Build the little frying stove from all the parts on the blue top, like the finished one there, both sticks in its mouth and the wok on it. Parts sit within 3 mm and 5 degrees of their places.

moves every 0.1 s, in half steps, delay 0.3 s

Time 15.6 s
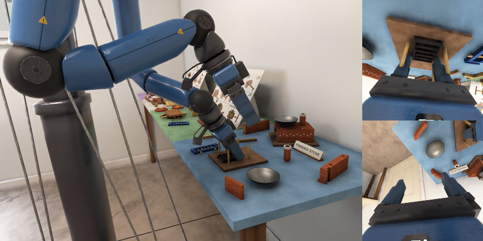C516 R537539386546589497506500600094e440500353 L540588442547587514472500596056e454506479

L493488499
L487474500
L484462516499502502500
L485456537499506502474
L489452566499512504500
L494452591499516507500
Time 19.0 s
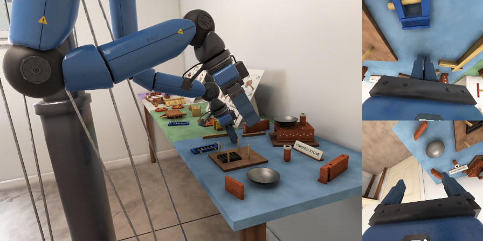C516 R537539386546589497506500600094e440500353 L548591480540591503493500600009e450506475

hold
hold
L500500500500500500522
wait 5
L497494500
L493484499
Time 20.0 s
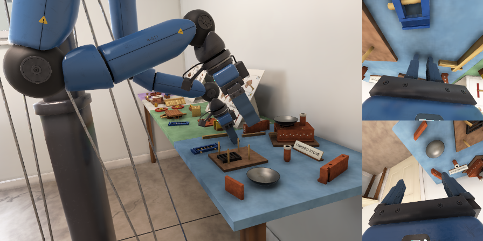C516 R537539386546589497506500600094e440500353 L548591480540591503493500600031e450506475

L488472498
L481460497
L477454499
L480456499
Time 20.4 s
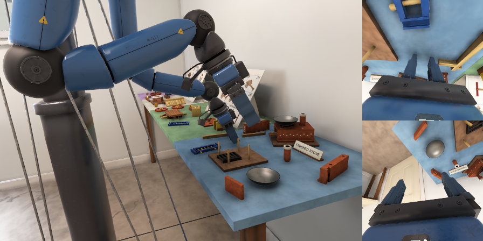C516 R537539386546589497506500600094e440500353 L547589480540591503493500600031e448506475

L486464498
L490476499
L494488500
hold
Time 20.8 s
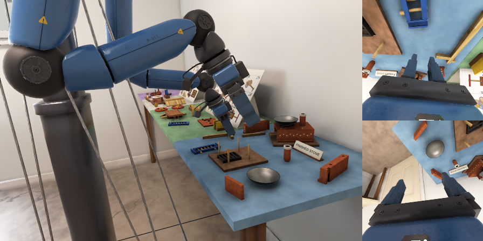C516 R537539386546589497506500600094e440500353 L542579480540591503493500600031e441505474

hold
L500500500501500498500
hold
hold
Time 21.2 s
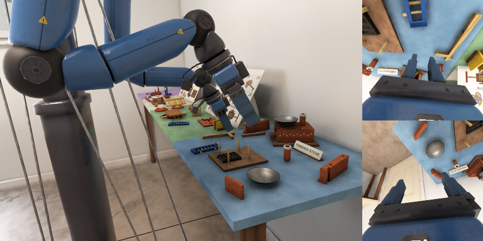C516 R537539386546589497506500600094e440500353 L541577480540591503493500600031e440505474

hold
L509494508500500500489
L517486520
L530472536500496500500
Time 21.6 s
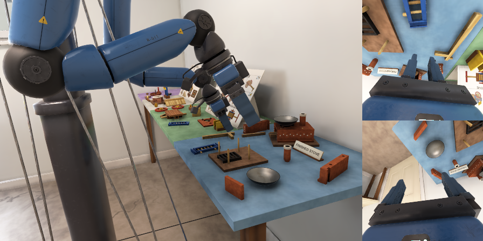C516 R537539386546589497506500600094e440500353 L541577480541591503493500600031e440505474

L541466548500494500500
L546484551500492500500
L543510549
L534532534500496500500
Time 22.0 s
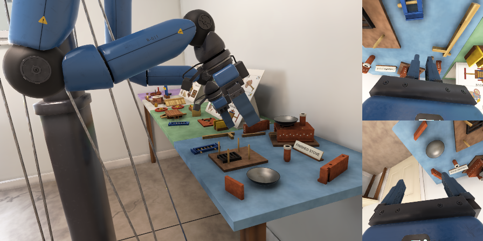C516 R537539386546589497506500600094e440500353 L546572485541591504491500600020e445506473

L526540519500496500500
L515534507
L509520502
L504508501
